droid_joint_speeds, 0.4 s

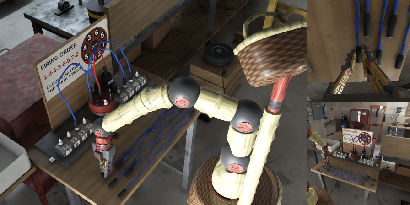R joints -6 1 61 73 5 43 -72, 584 73 33, 3 7 -100, -96 28 -1, 16. Torso joints 170. Base. Camera 52 937 1440, 23 -67 -70, -95 -32 0

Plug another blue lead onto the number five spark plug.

[-0.27, 0.18, -0.19, -0.23, -1.10, 0.30, 0.35, 1.00, 0.000, 0.000, 0.000, 0.000]
